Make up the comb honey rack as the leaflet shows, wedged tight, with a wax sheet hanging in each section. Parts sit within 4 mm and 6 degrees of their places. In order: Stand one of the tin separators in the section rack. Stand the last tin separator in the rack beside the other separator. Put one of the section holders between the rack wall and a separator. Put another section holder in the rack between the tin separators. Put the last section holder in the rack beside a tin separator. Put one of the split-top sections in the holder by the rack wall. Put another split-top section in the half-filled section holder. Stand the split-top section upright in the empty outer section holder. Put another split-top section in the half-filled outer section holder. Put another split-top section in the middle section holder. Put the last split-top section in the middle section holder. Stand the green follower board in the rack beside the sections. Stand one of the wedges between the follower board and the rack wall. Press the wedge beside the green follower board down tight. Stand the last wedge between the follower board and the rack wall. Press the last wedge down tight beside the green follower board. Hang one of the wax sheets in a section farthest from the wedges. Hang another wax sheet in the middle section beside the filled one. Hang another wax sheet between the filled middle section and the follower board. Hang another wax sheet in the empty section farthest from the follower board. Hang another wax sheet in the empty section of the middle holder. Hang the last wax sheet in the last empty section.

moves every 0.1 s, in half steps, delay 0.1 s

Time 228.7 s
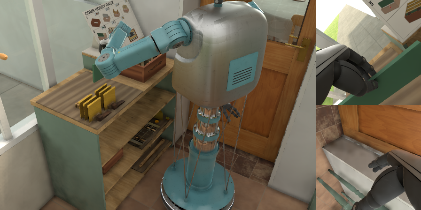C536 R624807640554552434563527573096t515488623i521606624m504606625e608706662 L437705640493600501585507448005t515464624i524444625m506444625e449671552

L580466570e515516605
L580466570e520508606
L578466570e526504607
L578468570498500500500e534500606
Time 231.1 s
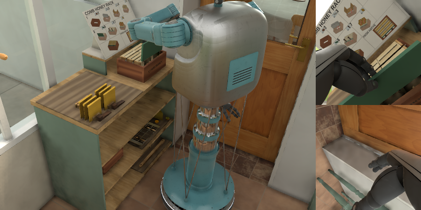C536 R624807640554552434563527573096t515488623i521606624m504606625e608706662 L497701693491600498586507449005t515464624i524444625m506444625e478658623

L500518500
L500518502
L502516502
L503512504502500500500
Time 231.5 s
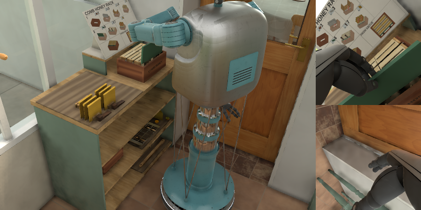C536 R624807640554552434563527573096t515488623i521606624m504606625e608706662 L497706693491600498586507449005t515464624i524444625m506444625e478660622

L500512502
L500512498502500498500
L497514496502500498500
L497514496504500497500
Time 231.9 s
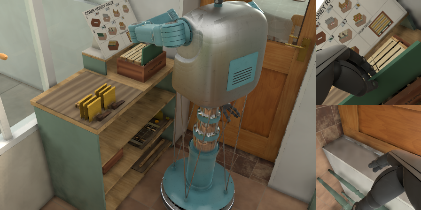C536 R624807640554552434563527573096t515488623i521606624m504606625e608706662 L497708693492600499586507449005t515464624i524444625m506444625e478662622

hold
hold
hold
L498514498502500498500
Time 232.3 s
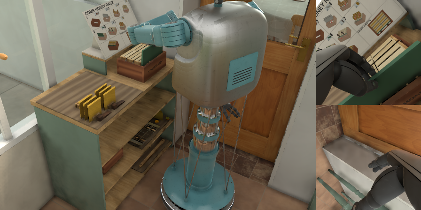C536 R624807640554552434563527573096t515488623i521606624m504606625e608706662 L497710693493600501586507450005t515464624i524444625m506444625e478663621

L493528497503500495500
L491540497503500495500
L494544499503500495500m500507497e496516488
L498546500
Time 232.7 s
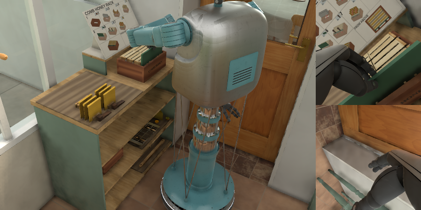C536 R624807640554552434563527573096t515488623i521606624m504606625e608706662 L495717692496600502586505450005t515464624i524444625m506444625e477666619

L498542500
L498534500
L500522500t501487495i498507497m499505497
L500512500t500495499i499502499m500502499
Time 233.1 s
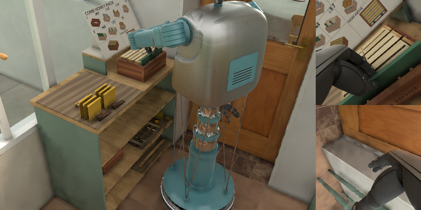C536 R624807640554552434563527573096t515488623i521606624m504606625e608706661 L495725693496600503586505450005t515463624i524444625m507443625e478670617

Lt500501500i500499500m500499500
Lt500501500m500499500
Lt500501500i500498500m500498500
Lt500502500i500497500m500497500
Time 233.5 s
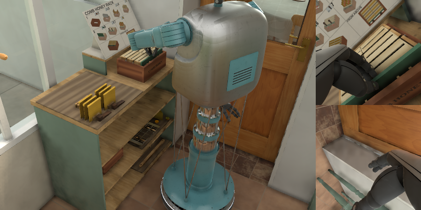C536 R624807640554552434563527573096t515488623i521606624m504606625e608706661 L495726692496600503586505450007t515465624i524443625m507442625e478670617

Lt500503500i500495500m500496500
Lt500503500
hold
hold
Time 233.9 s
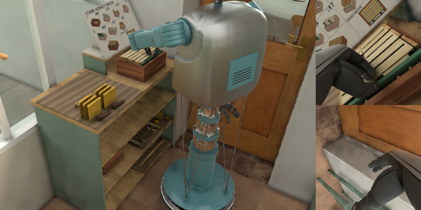C536 R624807640554552434563527573096t515488623i521606624m504606625e607706661 L495726692496600503586505450015t515468624i524438625m507438625e478670617

Li500499500
Lt500501500
Lm500499500
hold
